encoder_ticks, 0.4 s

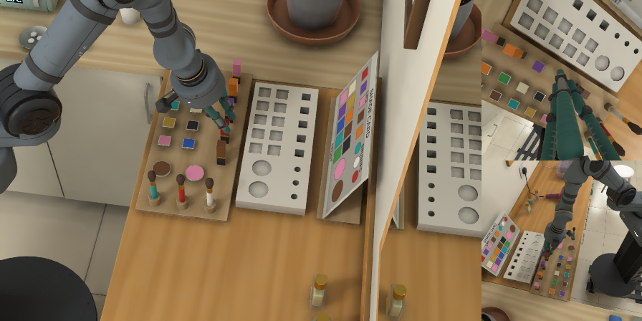R joints 18 -26 37 128 23 -6 -58, 601 2 83, 34 2 -94, 69 -68 24, 23. Torso joints 793. Base. Camera 237 -1028 1477, 21 54 -82, 94 -35 1
2249,1748,2474,3504,2307,1977,1385,23,793,0,0,2048

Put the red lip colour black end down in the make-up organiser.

2084,1992,2446,3433,2270,2089,1294,16,793,0,0,2048
